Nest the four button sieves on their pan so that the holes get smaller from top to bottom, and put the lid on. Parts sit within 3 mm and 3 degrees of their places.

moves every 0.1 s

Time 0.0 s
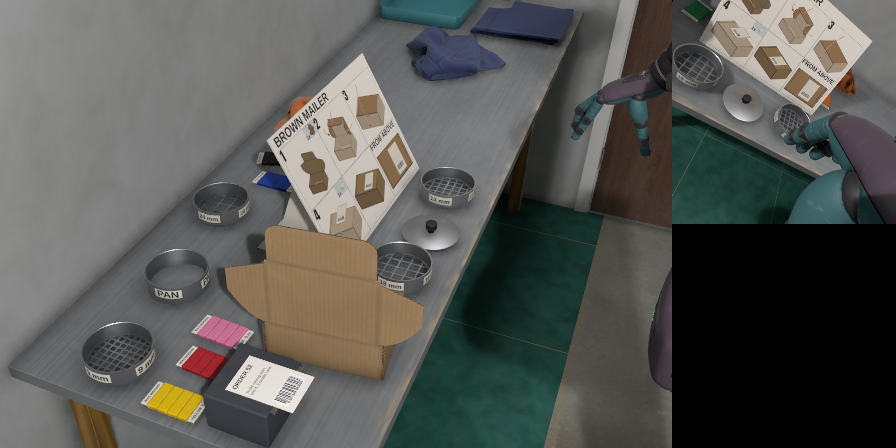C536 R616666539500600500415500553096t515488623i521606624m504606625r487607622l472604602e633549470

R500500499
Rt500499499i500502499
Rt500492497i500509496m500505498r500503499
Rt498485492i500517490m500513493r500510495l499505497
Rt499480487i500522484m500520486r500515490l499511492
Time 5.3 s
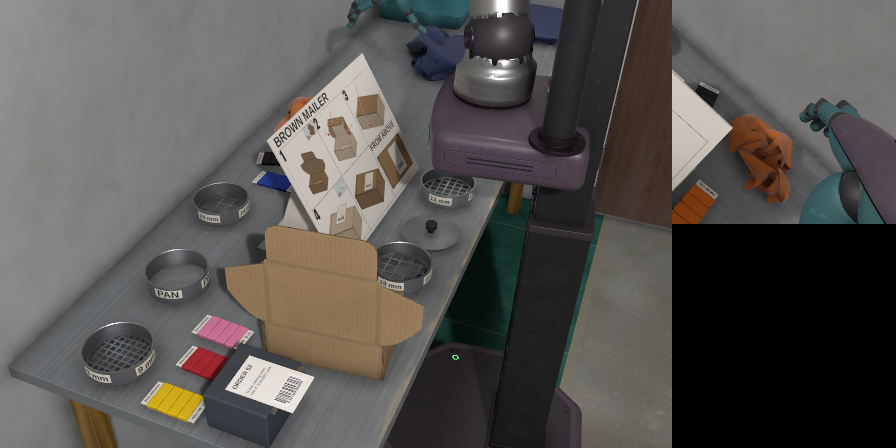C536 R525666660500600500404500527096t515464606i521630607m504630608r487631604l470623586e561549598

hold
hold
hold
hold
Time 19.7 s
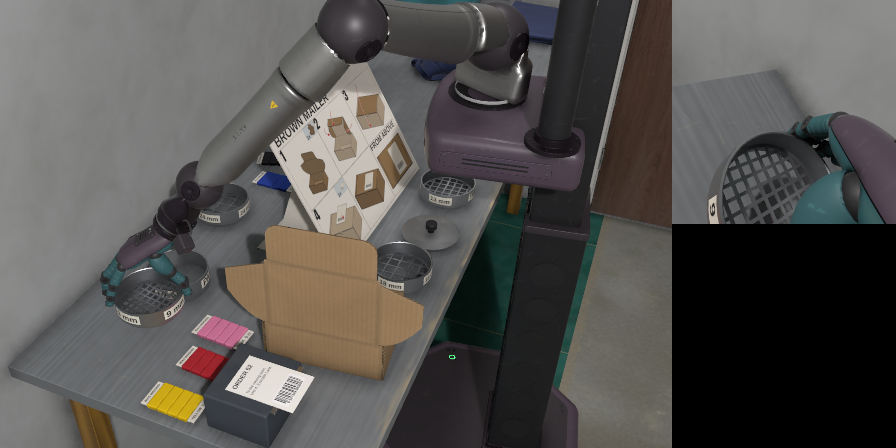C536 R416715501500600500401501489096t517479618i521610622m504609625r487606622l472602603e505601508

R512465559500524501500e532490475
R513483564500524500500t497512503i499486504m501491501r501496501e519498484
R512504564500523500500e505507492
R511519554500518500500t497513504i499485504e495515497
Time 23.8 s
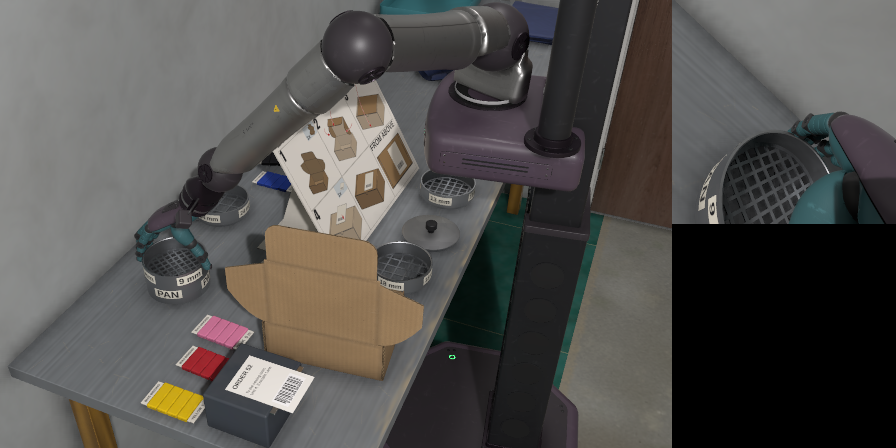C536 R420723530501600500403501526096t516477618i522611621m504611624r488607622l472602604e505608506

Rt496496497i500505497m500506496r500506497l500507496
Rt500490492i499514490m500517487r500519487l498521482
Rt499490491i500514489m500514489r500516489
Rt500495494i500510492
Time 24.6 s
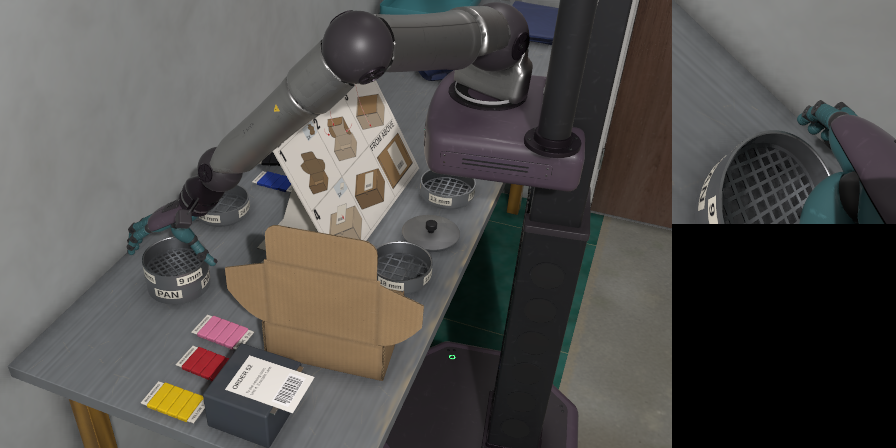C536 R420723530501600500403501526096t515467609i521627609m504627611r488628607l471620589e505608505

R502484500500500501500
R502475498501500505500e510478499
R504470498502501508500e518481491
R506468496503501512500e536501469
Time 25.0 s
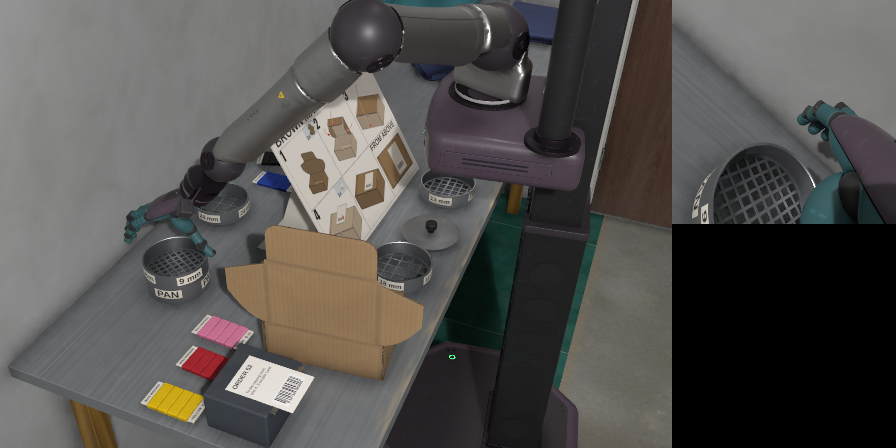C536 R420715529496600501404496527096t515467609i521627610m504627611r488628607l471620589e508603505

R507467491504500514500e553524451
R507469485504499515500e558531450
R506473481504499514500e549525463
R505481483502500510500e535515477
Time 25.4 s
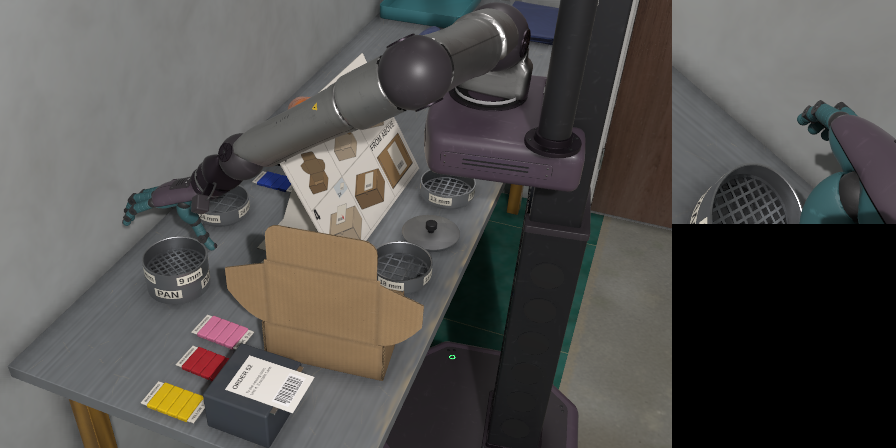C536 R422705525481598505405480525096t515467609i521627610m504627611r488628607l471620589e524611490

R503490489
hold
hold
hold
R501500501
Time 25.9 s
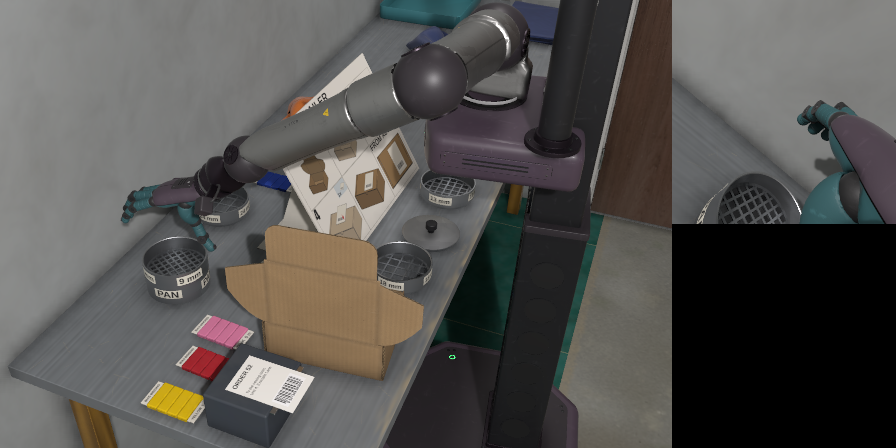C536 R422704523478597506406477526096t515467609i521627610m504627611r488628607l471620589e529613487

R501495501e501495500
R501487501e501487500
R501478501e500476501
R501471501e499467502
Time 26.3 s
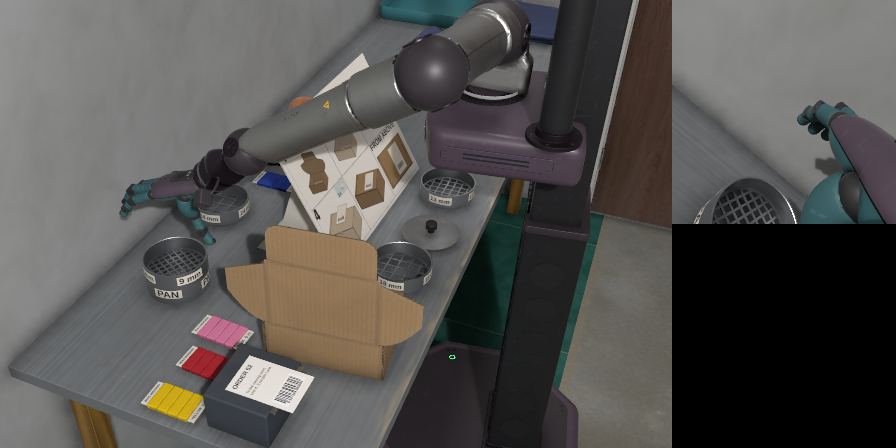C536 R422699523478597506406477526096t515467609i521627610m504627611r488628607l471620589e529609487

R501469501e499465502
R501470501e500467501
R501472501e500469501
R501474501e500472500
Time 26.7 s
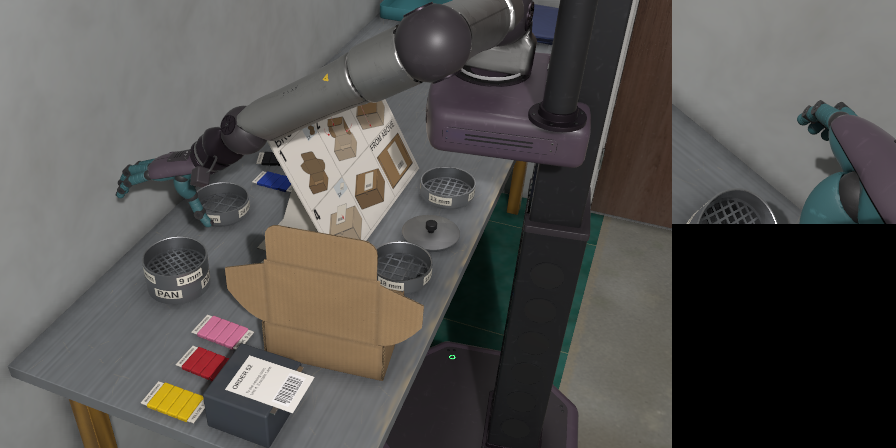C536 R422689523478597506406477526096t515467609i521627610m504627611r488628607l471620589e529599488

R501477500e500476499
R501484501e500484498
Re501491498
R501497501
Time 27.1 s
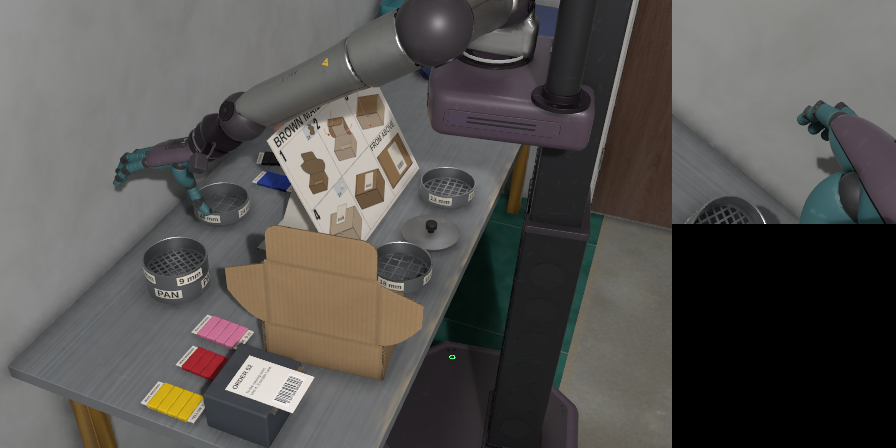C536 R422684523478597506406477526096t515467609i521627610m504627611r488628607l471620589e529593487

hold
hold
hold
hold
B497497499
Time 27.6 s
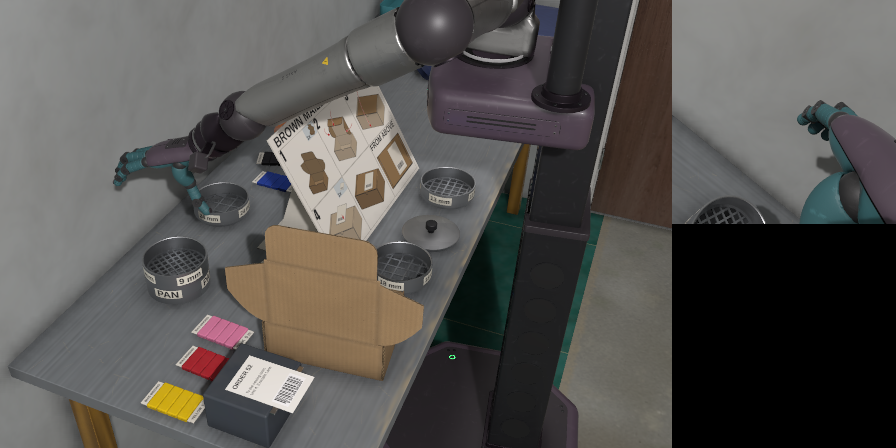C536 R422684523478597506406477526096t515467609i521627610m504627611r488628607l471620589e529593487

B489488498
B478476496
R503499503500500501500 B469466495
R503499502 B466462494
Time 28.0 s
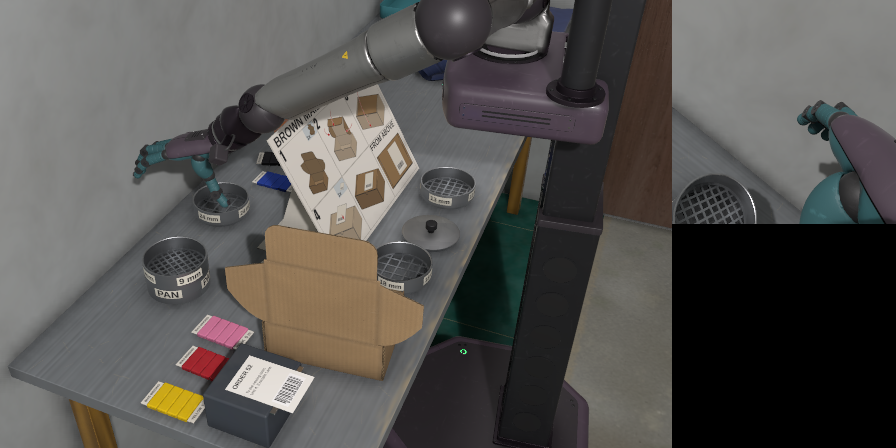C536 R432684531478597506406477527096t515467609i521627610m504627611r488628607l471620589e538593494

B468465494
B475473495
B486485497
hold
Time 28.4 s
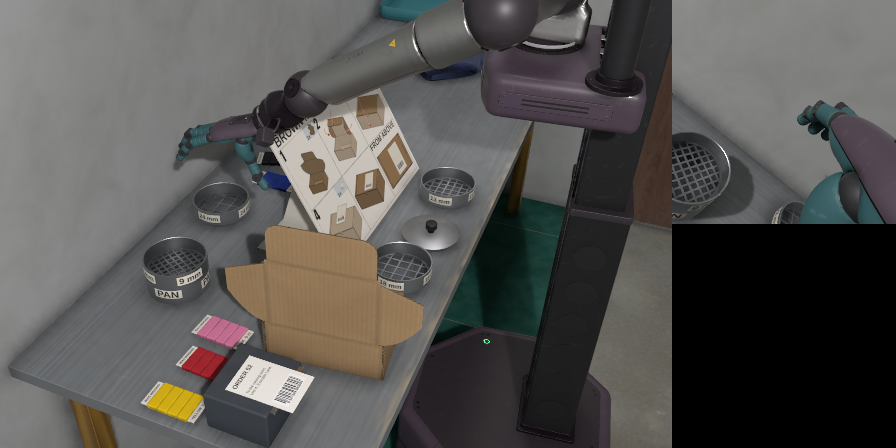C536 R447683542477597506407476528096t515467609i521627610m504627611r488628607l471620589e551594503

hold
hold
hold
hold
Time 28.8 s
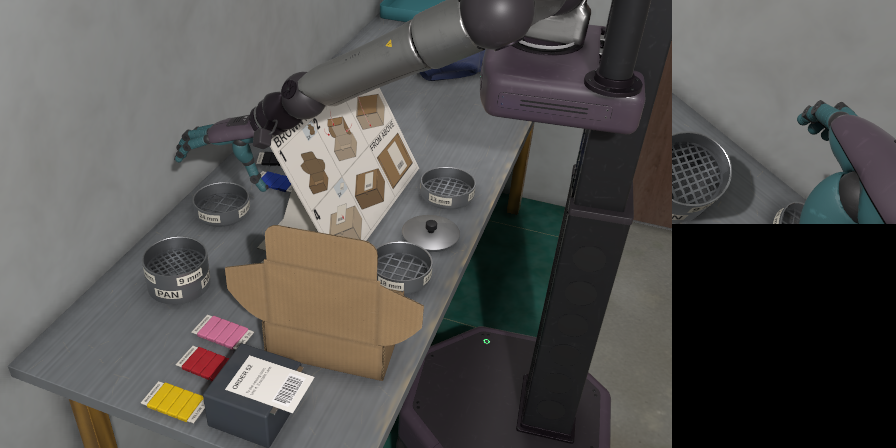C536 R445684541477597507407477528096t515467609i521627610m504627611r488628607l471620589e550594503

hold
hold
R507495506500503500500
R516488511500506499500
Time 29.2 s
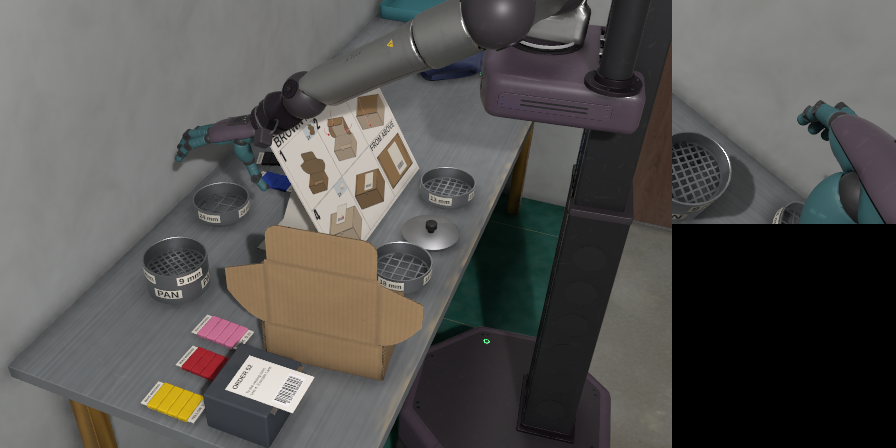C536 R446683542477597507407476528096t515467609i521627610m504627611r488628607l471620589e550593503

R529479518499511499500
R539473524499516498500
R546470527499520498500
R548470528499522497500
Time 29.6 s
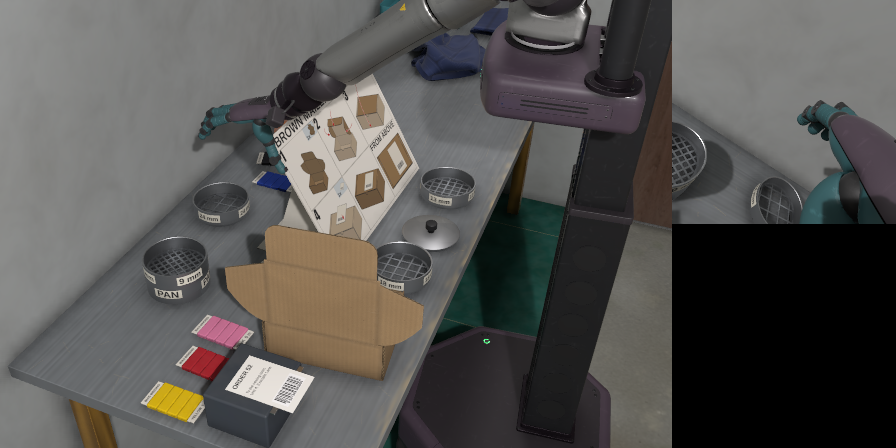C536 R457675548479597509412478543096t515467609i521627610m504627611r488628607l471620589e553575508

R549473528499524497500
R548476527499525496500
R547480525498525496500
R546484524498525497500
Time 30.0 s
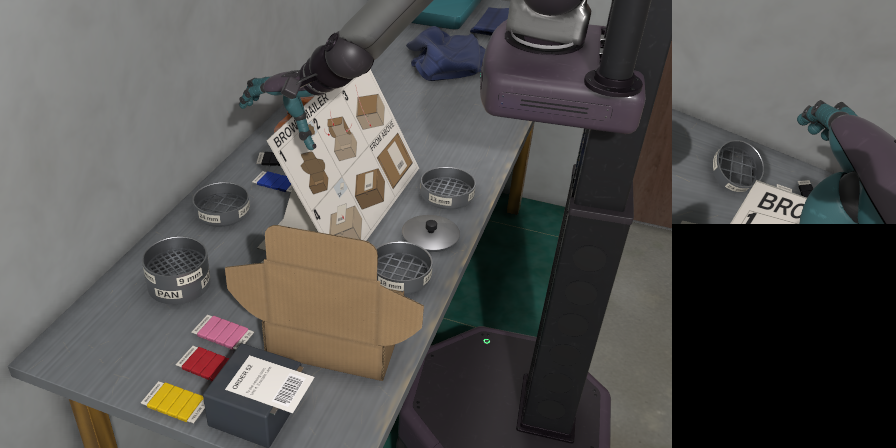C536 R472667556485598512426481565096t515467609i521627610m504627611r488628607l471620589e555554522

R545489524498525497500e513469526
R544493524498526497500
R543498524498526497500
R542503524498526497500
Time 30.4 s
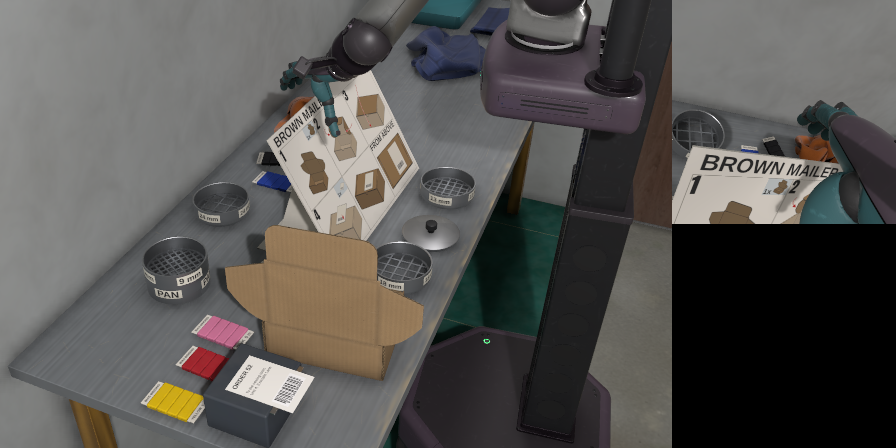C536 R487663563490599513447484583096t515467609i521627610m504627611r488628607l471620589e558546529

R540509524498525498500
R539514524498525498500
R535519524498525498500
R533522525497526499500
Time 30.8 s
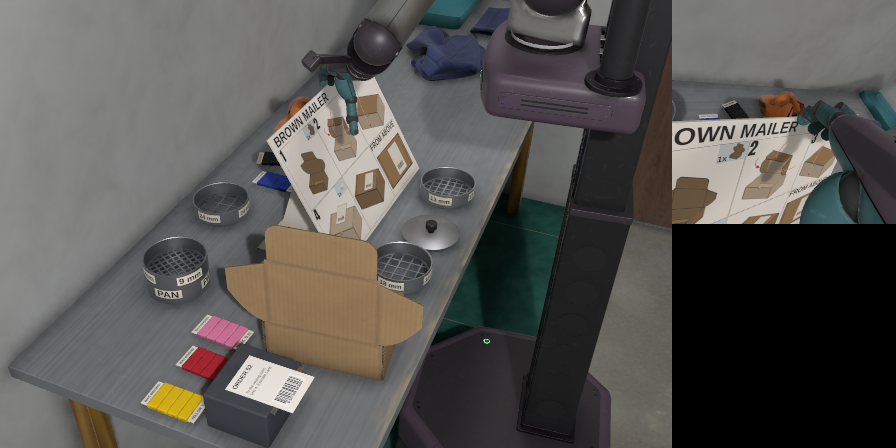C536 R500667570496599513471487595096t515467609i521627610m504627611r488628607l471620589e557545530

R530525525497526499500
R529527525497525499500
R529529525497525499500
R529530525497525499500
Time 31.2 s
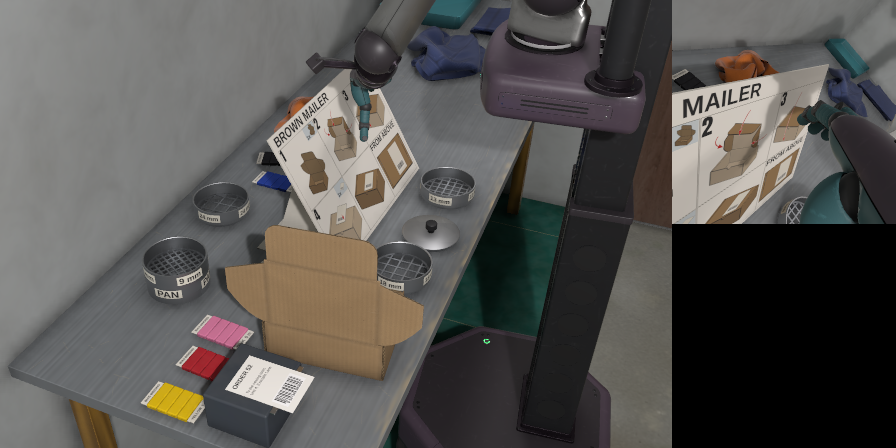C536 R510675578499599510499490599096t515467609i521627610m504627611r488628607l471620589e551549530

R530530524497525500500
R530530524497525500500
R532530524497525500500
R533530524497525500500e470517511
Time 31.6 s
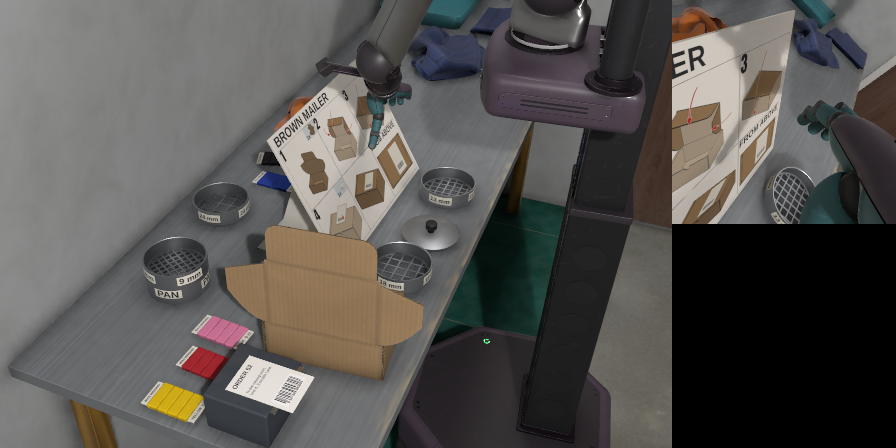C536 R520684585501600507526493596096t515467609i521627610m504627611r488628607l471620589e541555531

R535531524498525501500e469519514
R537531524498525501500e468520516
R539533525498525501500e466524519
R542534526497525501500e464527523
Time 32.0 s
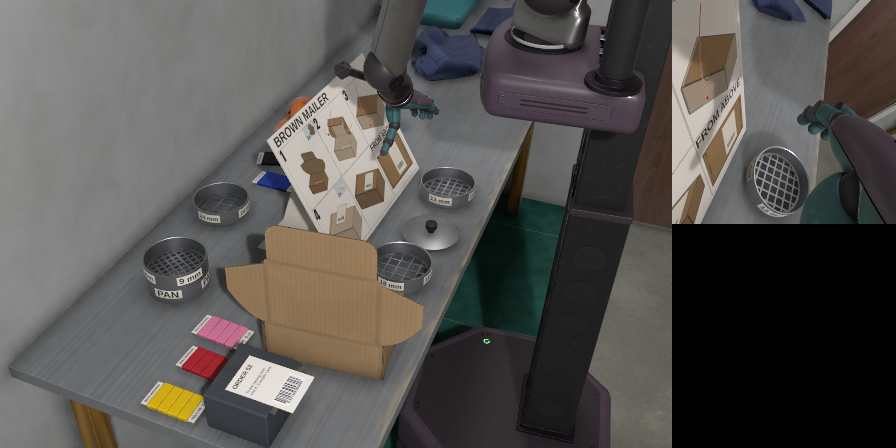C536 R532694592502600504552496585096t515467609i521627610m504627611r488628607l471620589e530562537

R544537528497525501500
R547539529497524501500
R548540529498522501500
R546539527498519501500
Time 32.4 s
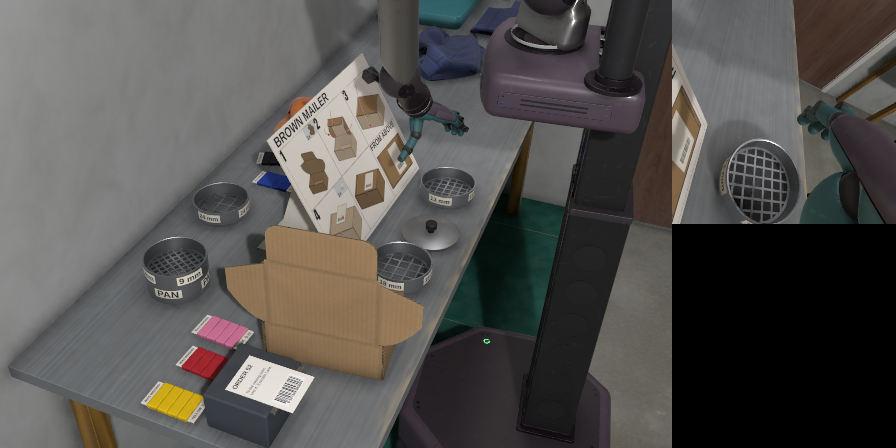C536 R546706601501600501573499569096t515467609i521627610m504627611r488628607l471620589e516574547

R538536521499514501500
R528530516
R516520510
hold
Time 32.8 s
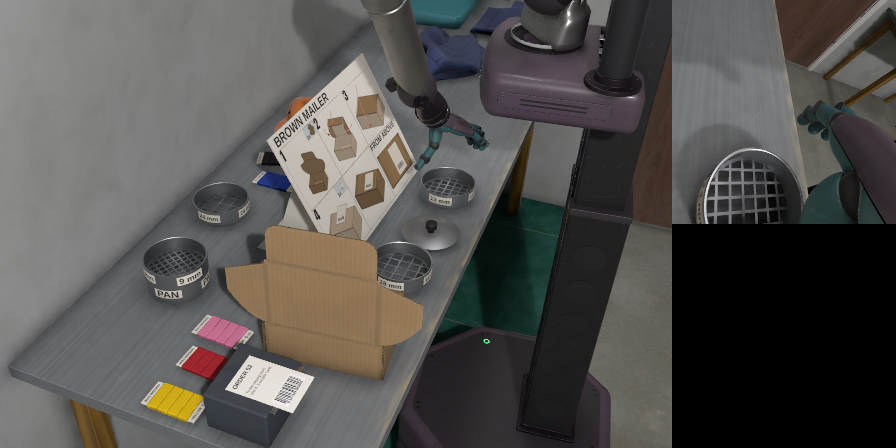C536 R557716606500600500580500559096t515467609i521627610m504627611r488628607l471620589e508588557

R502505503
hold
hold
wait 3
R498502501
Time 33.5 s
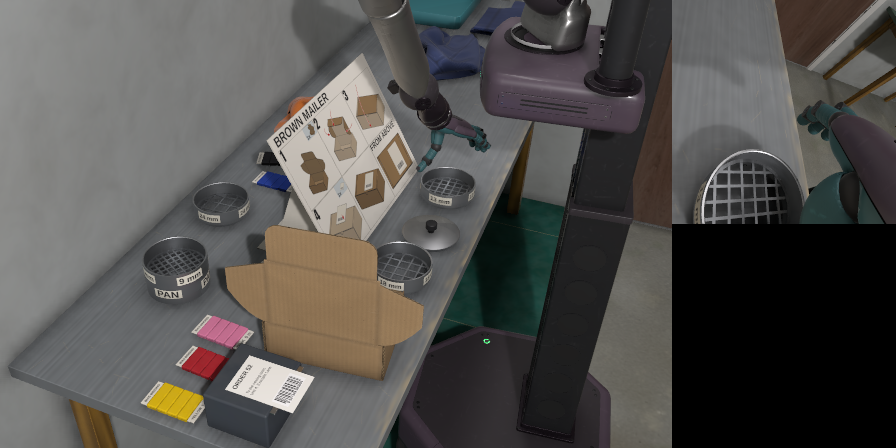C536 R557717607500600500581500559096t515467609i521627610m504627611r488628607l471620589e508589557

R497502501
hold
hold
hold
R500509499
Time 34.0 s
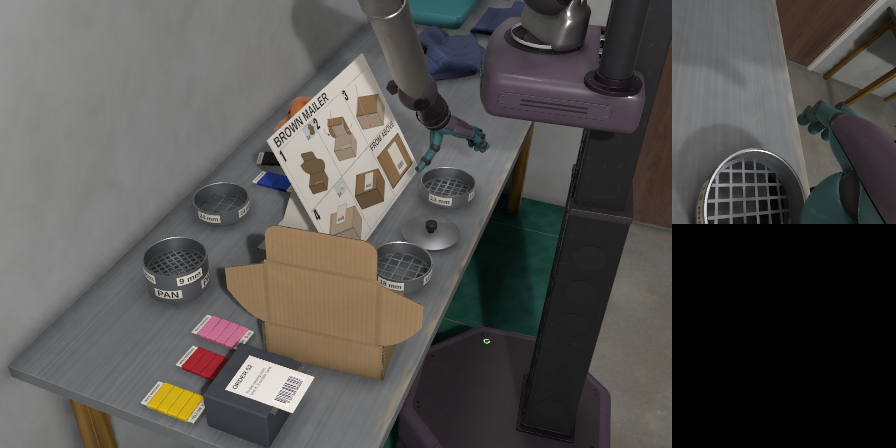C536 R557717607500600500581500559096t515467609i521627610m504627611r488628607l471620589e508589557

R501517497
R501525497
R501530498
R500530499
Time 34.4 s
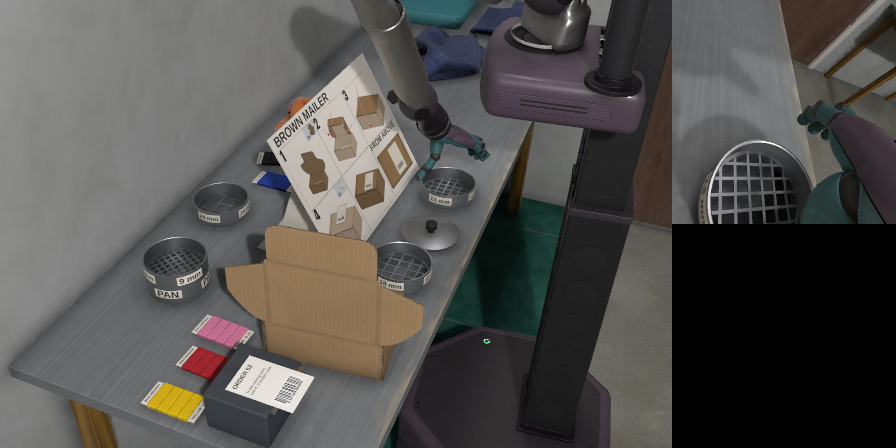C536 R557723606500600500581500559096t515467609i521627610m504627611r488628607l471620589e507596556

R500528500
R500522500
R500518501
hold
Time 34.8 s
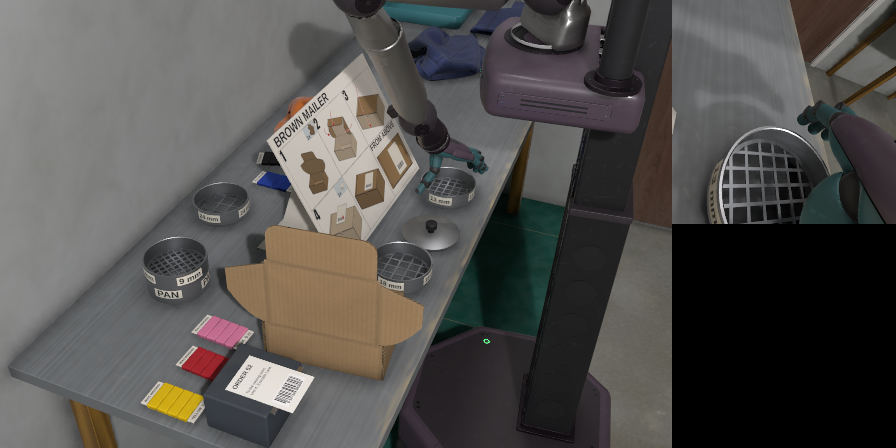C536 R557731605500600500581500559096t515467609i521627610m504627611r488628607l471620589e506603556

hold
R499503501
hold
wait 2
Rt500505504i500495504m500495504r500494504l501494506
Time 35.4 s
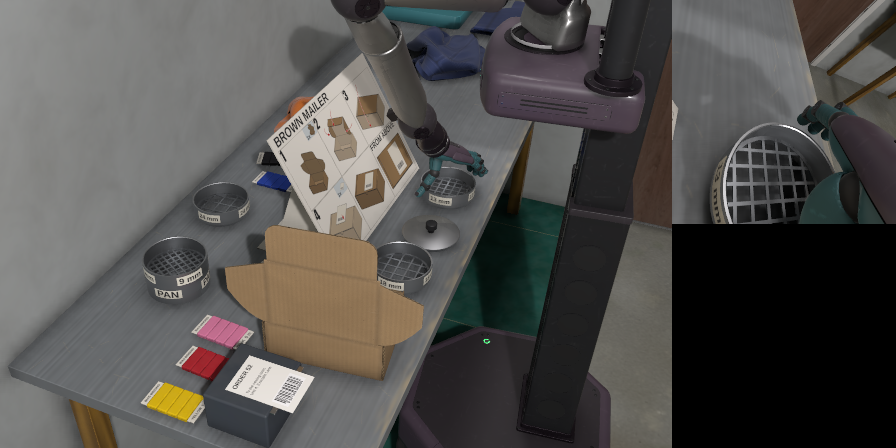C536 R557732605500600500581500559096t515467609i521627610m504627611r488628607l471620589e506605556

hold
Rt500504504i500495504m500495504r500495504l501495505
Rt500502502i500496504m500495504r500496503l500495504
Rt500502501i500496504m500495504r500496503l500495504
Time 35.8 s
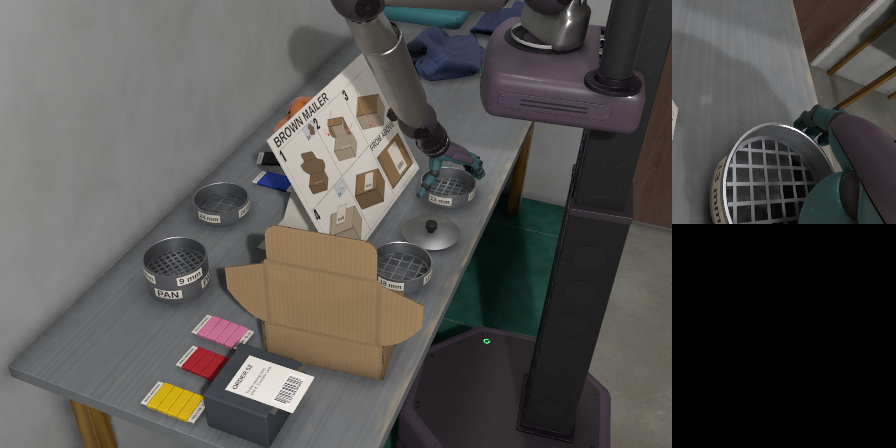C536 R557732605500600500581500559096t515472614i521621615m504621616r488621612l472613596e506605556

Rt500502501i500494504m500495504r500496503l500495504
Rt500504502i500492504m500494503r500496503l500496503
Rt500505503i500497501m500494503r500496503l500494504
Rt500505503m500495503r500495503l500493504
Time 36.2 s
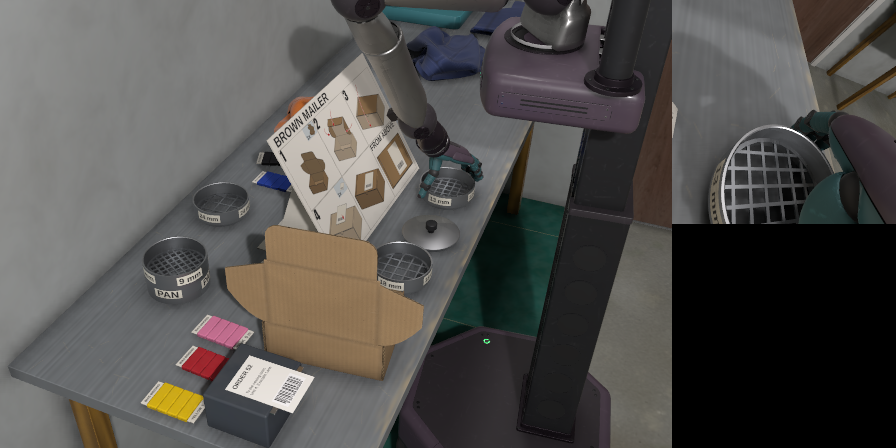C536 R558732605500600500581500559096t515476616i521615619m504614621r488616616l472607601e506605556

Rt500504503m500496503r500495503l500495503
Rt500504503i500501500m500501500r500495503l500498501
Rt501501501i500501499m500499500l500502499
Rt501508502i500496501m500495500l500504497
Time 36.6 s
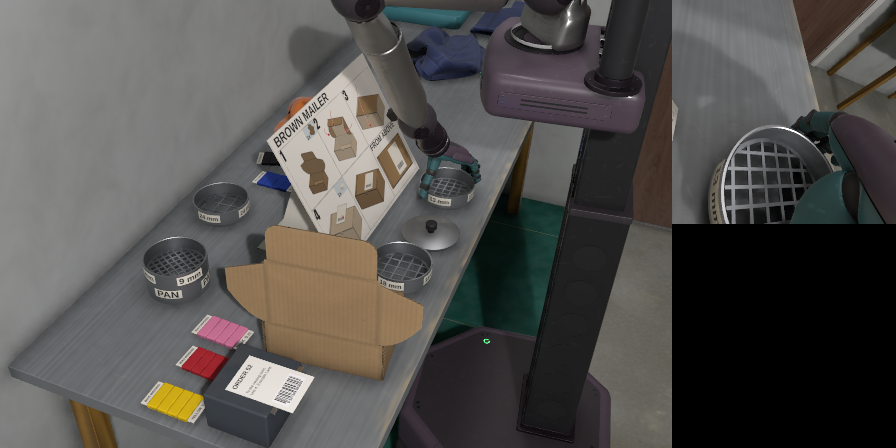C536 R557732605500600500581500559096t515479619i521616618m504614622r488610620l472602603e506605556

Rt500518505i500491504m500491502
Rt500525505i499488504m500489502
Rm500488502r500499501
R499496501t499523504i499486505m500486503r500495501l500499501
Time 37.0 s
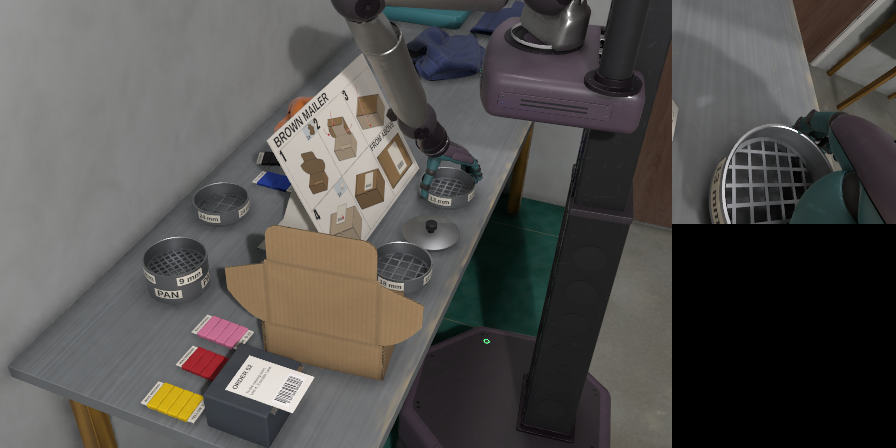C536 R557732605500600500581500559096t516485620i521614618m504613622r488611620l472606601e506605556

R498485500t499521504m501485503r500494502
R493473493500498500500t498521504r500494502
R485463483500494500500t497521504r501495501
R476458471500490500500
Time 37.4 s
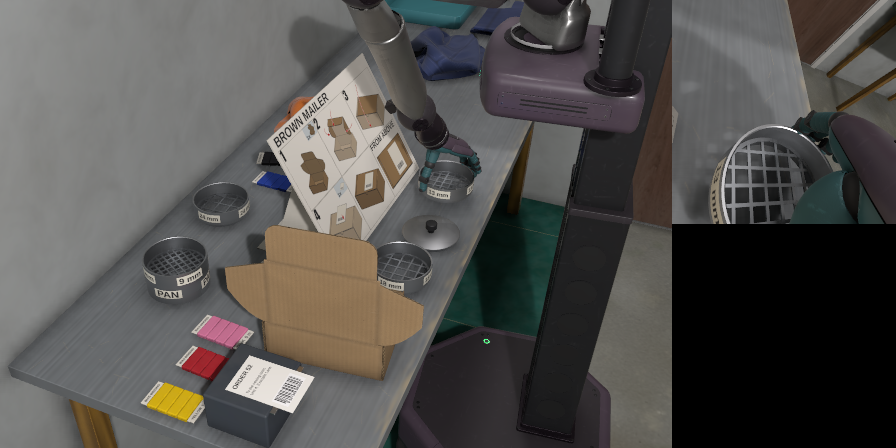C536 R556725603500600500579500561096t516484621i521614619m504613623r487609621l472605602e507597553

R468458461500486500500
R464462454500484500500
R462466451500482499500
R460469449500480499500t496521504i500486505m501485503r501497501
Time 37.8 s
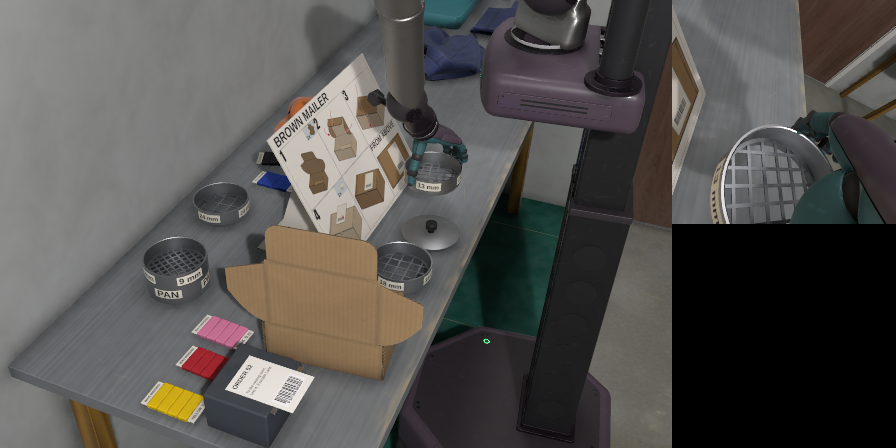C536 R545712589500600500568500573096t516484621i521614619m504613623r488609620l472605602e520579536

R459471447500478500500
R459474446499476500500e551467466
R460477445499476500500r500495502e547472472
R460480446500475500500e542478478
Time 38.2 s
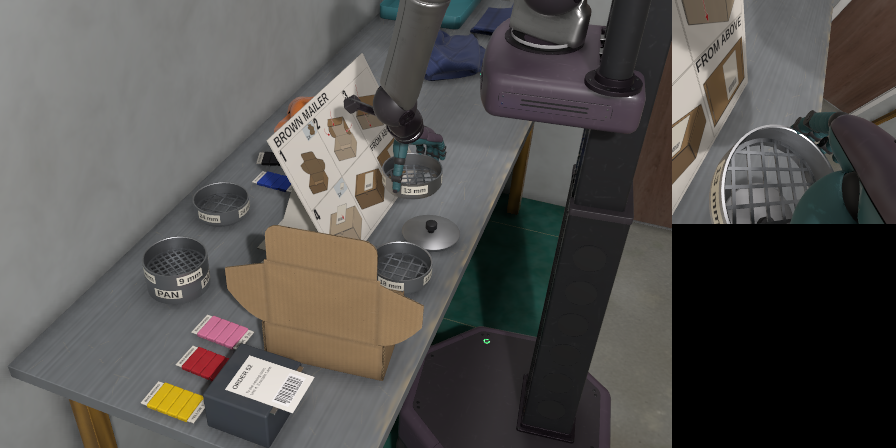C536 R532703572500600500548500588096t514484621i522614619m504613623r488610620l472605602e536568525

R461482447500475500500
R462483447500475501500t498520503i499486504r501494502
R463485448500475501500
R463486449499475501500
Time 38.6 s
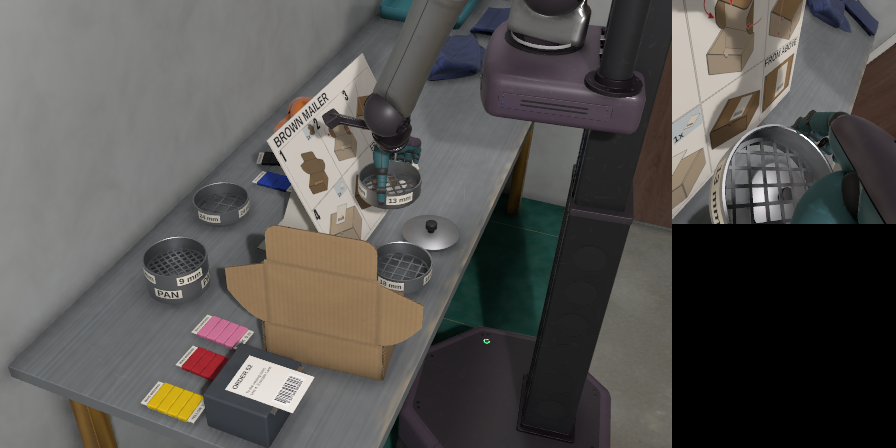C536 R520697555500600500522500598096t514485621i522614619m504613623r488610621l472605602e546564519

R463487451499475500500r501493502
R462486452499475500500
R462486452500474500500
R460486453500474500500
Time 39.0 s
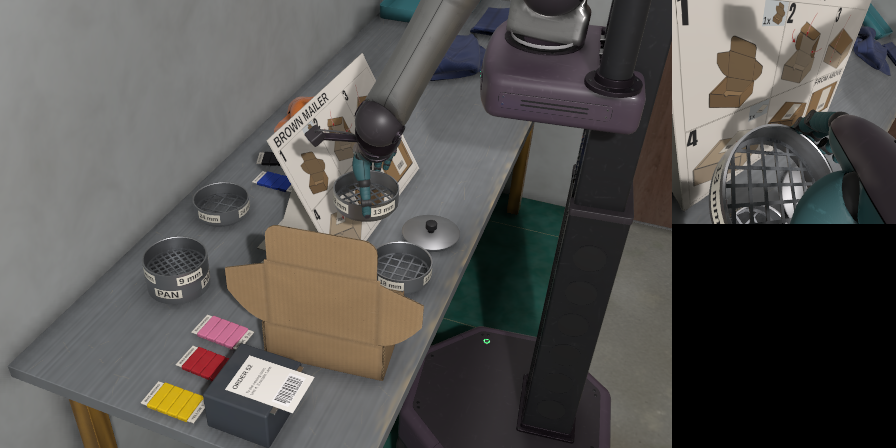C536 R508692539500600500494500600096t515485621i522614619m504613623r488610621l472605602e551563517

R459487455500475501500
R455488459500475501500
R451490463500475501500
R446493468499475500500
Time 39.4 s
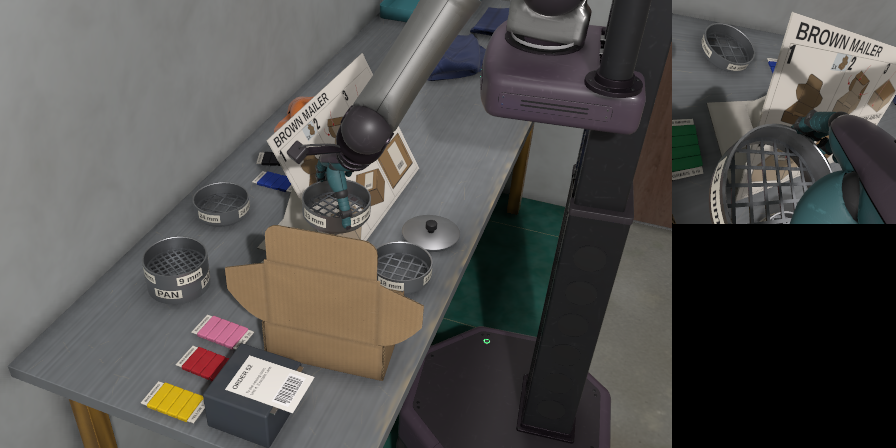C536 R494688525500600500467500594096t515485621i522614619m504613623r488610621l472605602e552564515

R441498475499475500500t497518503i498485505m500483503r501492502e482511503
R436503484500475500500e476515505
R433507492500475501500e472518507
R431512499500475501500
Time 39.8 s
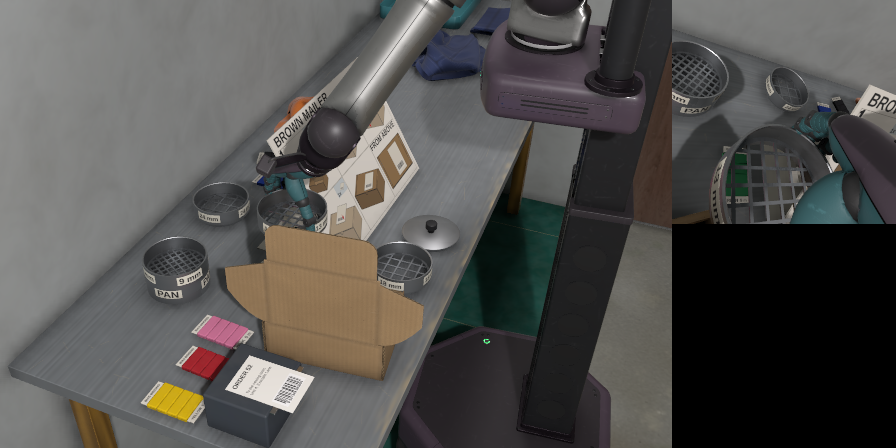C536 R475688518501600500442500581096t515485621i521614619m504613623r488609621l472605602e544569517

R430515506499475501500
R429519511499476500500
R430521516499478500500t496517503m501483503
R431523518499479500500
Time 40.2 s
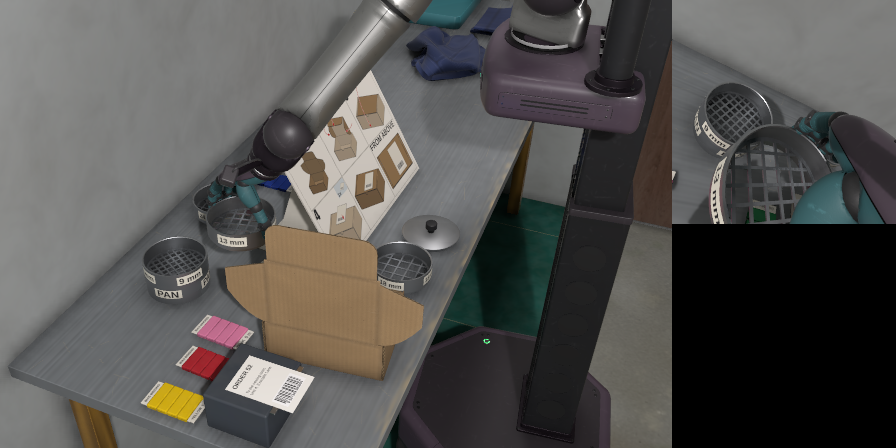C536 R453693520501600500422500563096t515484621i521614619m504613623r488609621l472605602e532577523

R432525520499481501500
R434526521499483501500
R437527522499485501500
R446527520500489501500
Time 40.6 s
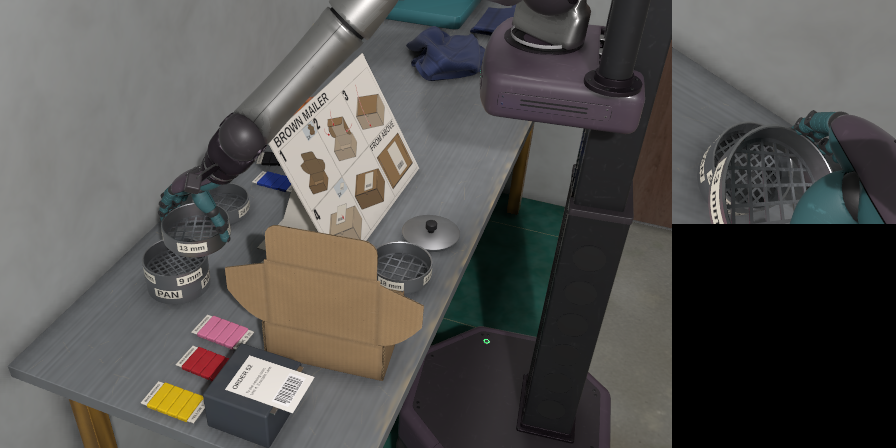C536 R432701526501600500411501546096t515484621i521613619m504613623r488609621l472605602e518589534

R457525517
R472520512
R484513507t495517503i499486505
hold
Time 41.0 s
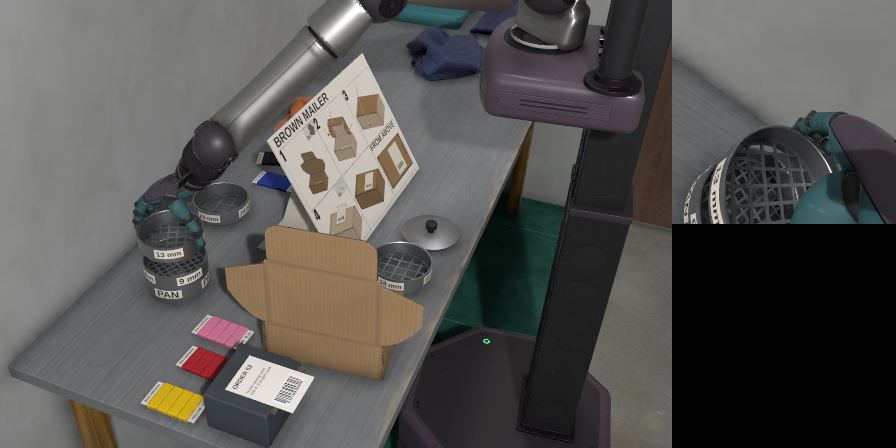C536 R421708530500600501409500541096t515484621i521613619m504613623r488609621l472605602e512600541

R497503502499500500500
hold
hold
hold
